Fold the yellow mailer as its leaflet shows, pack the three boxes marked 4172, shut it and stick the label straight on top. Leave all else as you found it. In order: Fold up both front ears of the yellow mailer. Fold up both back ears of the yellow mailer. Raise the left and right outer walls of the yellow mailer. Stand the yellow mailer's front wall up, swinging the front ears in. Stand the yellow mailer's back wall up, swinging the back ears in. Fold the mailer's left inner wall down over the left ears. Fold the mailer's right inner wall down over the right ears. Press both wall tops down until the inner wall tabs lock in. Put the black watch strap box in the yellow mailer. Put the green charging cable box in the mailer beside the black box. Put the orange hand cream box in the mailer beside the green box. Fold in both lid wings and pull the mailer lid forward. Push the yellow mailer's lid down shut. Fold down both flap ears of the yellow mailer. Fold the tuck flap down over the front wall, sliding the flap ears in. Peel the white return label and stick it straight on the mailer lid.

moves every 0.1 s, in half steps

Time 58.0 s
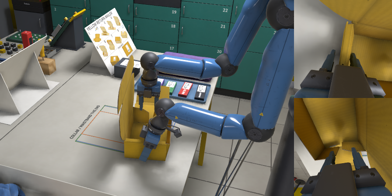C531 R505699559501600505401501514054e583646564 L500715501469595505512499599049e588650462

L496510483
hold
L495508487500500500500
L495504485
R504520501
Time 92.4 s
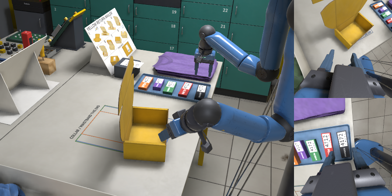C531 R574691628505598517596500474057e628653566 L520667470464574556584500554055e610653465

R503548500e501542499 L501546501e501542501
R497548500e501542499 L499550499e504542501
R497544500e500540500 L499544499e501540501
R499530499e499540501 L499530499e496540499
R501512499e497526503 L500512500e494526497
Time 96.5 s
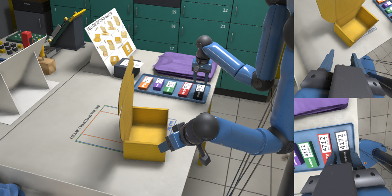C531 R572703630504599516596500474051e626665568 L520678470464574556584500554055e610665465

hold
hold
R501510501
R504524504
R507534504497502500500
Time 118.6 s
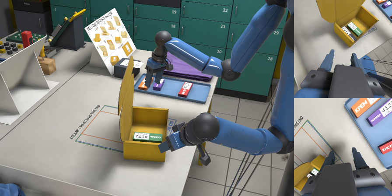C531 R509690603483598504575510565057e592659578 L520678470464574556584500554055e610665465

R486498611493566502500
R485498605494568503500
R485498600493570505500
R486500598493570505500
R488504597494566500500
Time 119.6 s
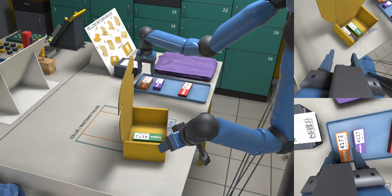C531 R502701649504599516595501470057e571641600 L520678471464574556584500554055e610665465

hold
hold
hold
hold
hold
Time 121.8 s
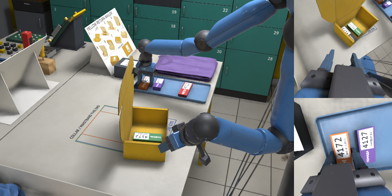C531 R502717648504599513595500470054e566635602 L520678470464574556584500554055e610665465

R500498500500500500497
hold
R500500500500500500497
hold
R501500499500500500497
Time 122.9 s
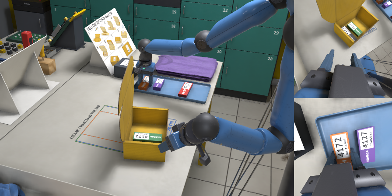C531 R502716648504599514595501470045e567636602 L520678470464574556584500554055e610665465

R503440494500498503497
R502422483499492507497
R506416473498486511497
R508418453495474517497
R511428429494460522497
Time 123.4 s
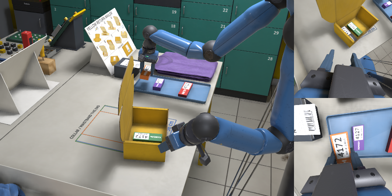C531 R503696642493599512598509481044e577647596 L520678470464574556584500554055e610665465

R513456412498446514497
R512482406503436503497
R512496403506432497497
R511500402507432495497
R512502400508434497497
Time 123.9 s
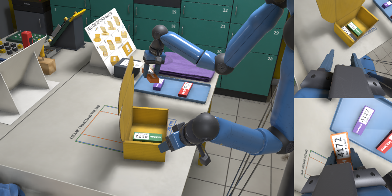C531 R507690617483598507591513538044e588656584 L520678470464574556584500554055e610665465

R513500396508434497497
R514500389506434497497
R513500385506436497497
R504502379506444497497
R496504377506450497497
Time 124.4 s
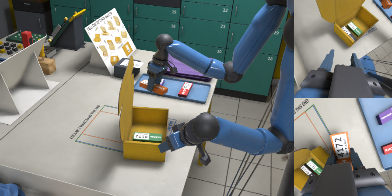C531 R510690586483598504554506584044e594660574 L520678470464574556584500554055e610665465

R488506376506456497497 L500500500
R486506376504460498497
R486506379504462498497
R487506386504466498497
R489502411501474499497
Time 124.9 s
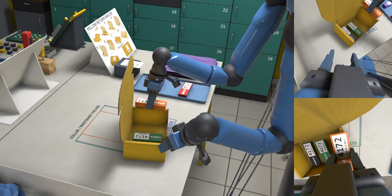C531 R506692553484599503518500598044e591658564 L520678470464574556584500554055e610665465

R492502441501482499497
R494500471500490500497
R500500492499496501497
R500500500499500501497
R501498501500500500497
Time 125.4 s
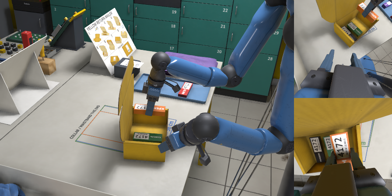C531 R505693545484599502509500600044e589657561 L520678470464574556584500554055e610665465

hold
R500502500
R500520500500500497500
R500542500
R500564500500500497497
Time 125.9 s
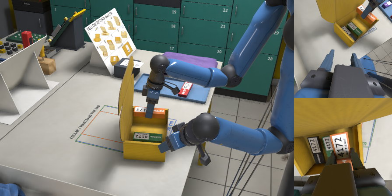C531 R505697545485599502509500600044e589657561 L520678470464574556584500554055e610665465

R500576500
R500572500
R500560500499500501497
R500544500499500501497
R501530501500500500497
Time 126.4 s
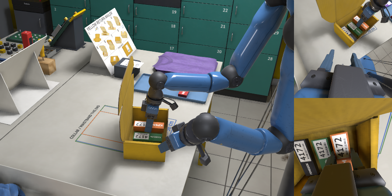C531 R505715545486599501509500600044e591658562 L520678470464574556584500554055e610665465

R501516501
hold
hold
hold
hold
R500474500500500500510
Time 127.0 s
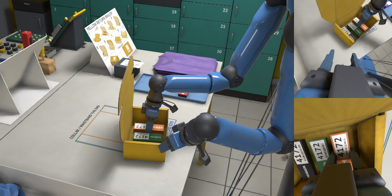C531 R505717545486599501509500600044e591658562 L520678470464574556584500554055e610665465

R500446500500500500508
R501420499
R501406501
R505412515
R512432535500498503500
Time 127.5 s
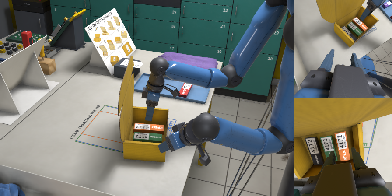C531 R505697546486599501509500600052e590658562 L520678470464574556584500554055e610665465

R525458555498488509500
R542480570494476516500
R559498581490462526500
R571506586489452536500
R576506586488446540500
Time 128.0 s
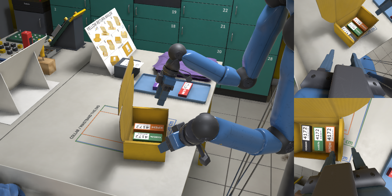C531 R518692565468594488481506598052e612664570 L520678471464574556584500554055e610665465

R578504584488446540500
R575506581489448539500
R569506576489450536500
R554504560493460529500
R537504539497474519500
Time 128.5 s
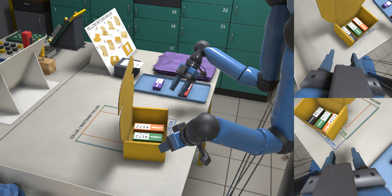C531 R537692586450576459438501578052e631665565 L521678470464574556584500554055e610665465

R518502519498486509500
hold
hold
R500502500
hold
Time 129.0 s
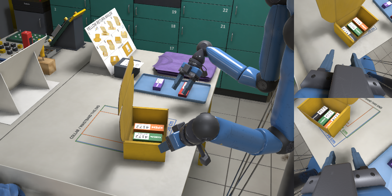C531 R539693588450574455433500574052e630665565 L520678470464574556584500554055e610665465

hold
hold
L501498501
hold
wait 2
R500494500 L500494500
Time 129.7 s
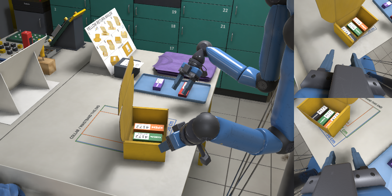C531 R539693588450574455433500575052e630665565 L521678471464574556584500554055e610665465

R500480500e500482500 L500482500e499484499
R500464500e501466499 L500466500e500466500
R500454500e500458500 L500454500e499458499
R503452500e500458500 L501450499e496460499
R500454500e500460500 L501454499e499460499
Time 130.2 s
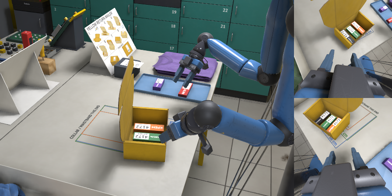C531 R540682588450574455433499575052e630657565 L521667470464574556584500554055e610657465

R500462500e501460499 L500462500e501460501
R500476500e503462497 L499476501e506462503
hold
hold
hold
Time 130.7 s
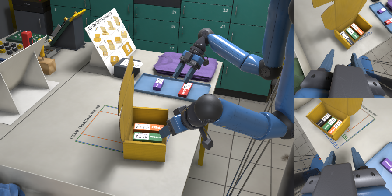C531 R540678588450574455433500575052e630650565 L521663471464574556584500554055e610650465

hold
hold
B500498504
B503494516
B506490529
L500500503 B508489533
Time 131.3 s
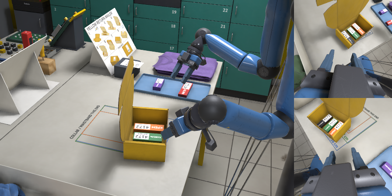C531 R536677586452574453430499571052e627650567 L522663467461574555581500558055e612650466

B505493522
hold
hold
hold
hold
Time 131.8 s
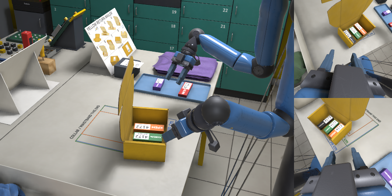C531 R531678584454574451427500569052e624650569 L523663465459574553579500561055e613650468

hold
hold
hold
hold
hold
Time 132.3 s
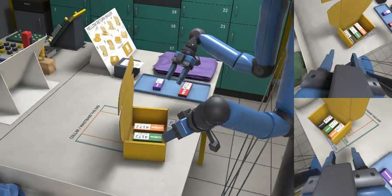C531 R531678585454574451427500569052e624650569 L522663466459574553579500561055e613650468

hold
R479498500497496503503 L479506502504504501500
R452498502493494505500 L451514509507510504500
R421498507488490508500 L417522517513516506500
R396496508482486511500 L395530521516520509500
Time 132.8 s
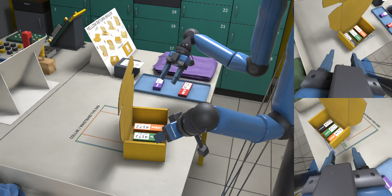C531 R522677585453570445424500565055e616650574 L513666467461570560583499555055e605650464

R384494508481482512500 L383532521517522510500
R386494507484482512500 L383532521520522510500
R397494498484486512500 L393530522519522509500
R410498486486488512500 L407528529516518509500
R437504465490492508500 L436524547512512508500
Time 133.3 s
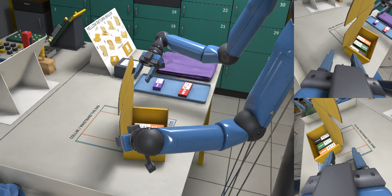C531 R493677585456554428415501553055e589644589 L483675474470555578593498537055e576644454

R462510444496496504500 L466522564506508505500
R481514432 L489520574
R494514430 L504516573
R499512439 L509514565
R498510455 L507510549
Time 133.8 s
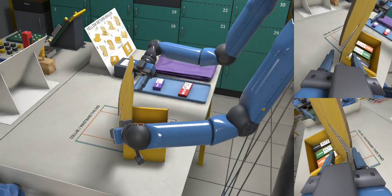C531 R487680568457552427414500551055e587644584 L479680493472552581594499533055e574643459

R497506476 L503506527
hold
hold
hold
R501498499
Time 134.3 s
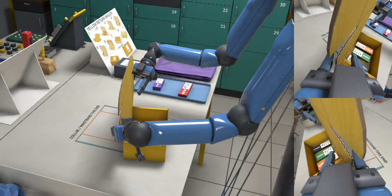C531 R486681565457552427414500551055e587644583 L479681496472552581594499534055e575644460

hold
hold
R499498499
hold
hold
L500498500
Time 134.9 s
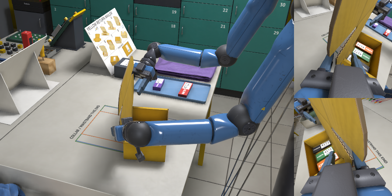C531 R486681565457552427414500551055e587644583 L479681496472552581594499534055e575644460

hold
R504498501500500500460 L503498500500500500460
R508498500500500500460 L507500501500500500460
R511500499499500499460 L511500502500500500460
R511500499 L513500504
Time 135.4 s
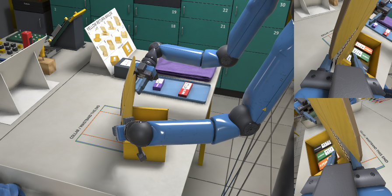C531 R488680565457552426414501551033e589644583 L481681496472552581594499534051e576644461

R513500498500498500471 L513500504
R513500498 L513498504501500499468
R510500498501508499500 L511498502499492499500
R508498497504524498500 L509500502496478499500
R508500494507540495500 L509500505493462496500
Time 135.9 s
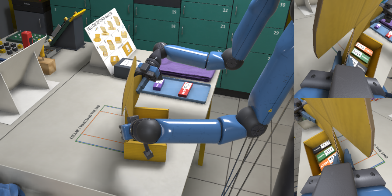C531 R490681564450554433420501560012e594646580 L483681497464554576590499544013e583646462

R509500490508552494500 L512500508491448495500
R511500488508558491500 L513500509490440493500
R511498488508560488500 L512500511490440491500
R508498488508558485500 L509498511490442488500
R504500487509558484500 L506498511489444485500
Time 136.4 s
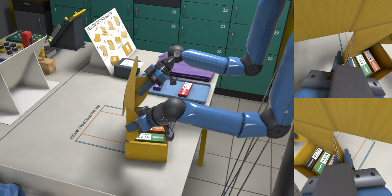C531 R493681561430565470462501592012e612650573 L487681499437565542555499584012e602650466

R501500487509558481500 L503500511489442482500
R499498486505558480500 L502500513491442481500
R498496487502558480500 L501498514493442480500
R499496489500558479500 L501496514495442479500
R499498489499552480500 L501496511496448480500
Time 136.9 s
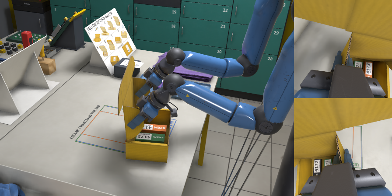C531 R493680558439579508515501599012e607649570 L487681503439579503504499600012e597649470

R498498490499540483500 L500498508498460485500
R498498493499526489500 L502498507498474490500
hold
hold
hold
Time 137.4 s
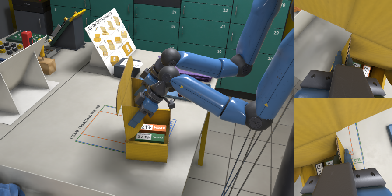C531 R493680557446582517530500595011e600648567 L488680504444582493489500599012e591648473

R501498499500500500494 L500500500500500500494
hold
R500500500
hold
hold
hold
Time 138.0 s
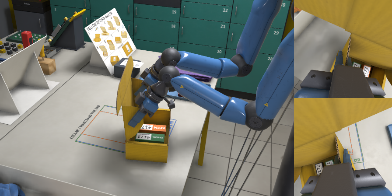C531 R493680557446582518530499595007e600648567 L487681504443582493489501599007e591648473

R504502498499500507500 L504502501503500506500
R511506497499500518500 L511506499504500517500
R518510498501500528500 L518508501504500528500
R522512496502500534500 L523512499504500534500
R521516498502500537500 L523514499506500535500
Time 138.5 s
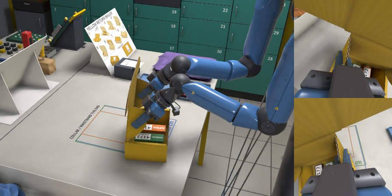C531 R496682557431570519530503595007e612650570 L491682503428570494489497599007e602650468

R520518499502500537500 L520516499506500535500
R517518499502500537500 L517518499503500535500
R514520499503500535500 L514518499503500535500
R514522499503500535500 L515520498504500534500
R516522501502500537500 L515522498504500534500
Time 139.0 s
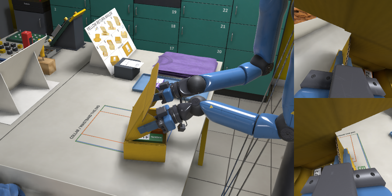C531 R501686556411541521527510596007e625650575 L495686503409541496491490599007e615650461

R514522499502500534500 L514520499503500532500
R511520499501500528500 L511518499504500528500
R507516498501500520500 L507512501504500520500
R504508498
L499502501
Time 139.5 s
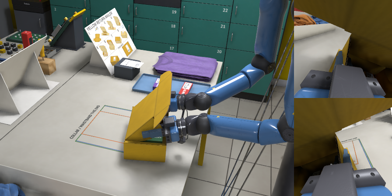C531 R503689556404519521524514596006e626650576 L498690503402519497495486599007e615650460

hold
hold
R499502501504494498529
R499502504510488498500
R499502504511486497500
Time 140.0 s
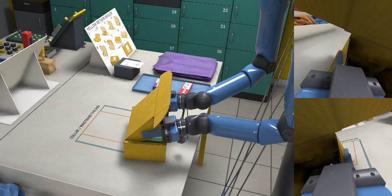C531 R503690556403519517519509598019e627649577 L498690503402519497494486599007e615650460

R499502504511488497500
R497502506513488498500
R502500504513488498500
R523496502508492500500
R547492499
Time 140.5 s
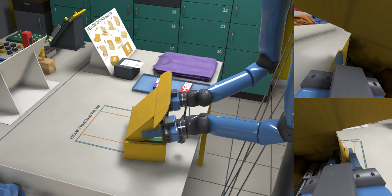C531 R506689557402519510510500600035e632649578 L498690503402519497494486599007e615650460

R575486495499500499500
R591476489498500496500
R585460480499500489500
R571444470498500479500
R557428458496500469500
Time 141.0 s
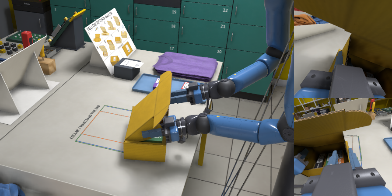C531 R528679552405531509510500599035e645644592 L498690503402520497494486599007e615650460

R550416448497500462500
R534408445497500459500
R519404444497500459500
R502402448497500462500
R485406454497500465500
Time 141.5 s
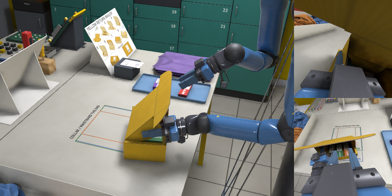C531 R534653538422562508510500599035e634647588 L498690503402520497494486599007e615650460

R459428465497500468500
R434456478497500468500
R415490496497500470500
R406518509497500476500
R409536514498500479500
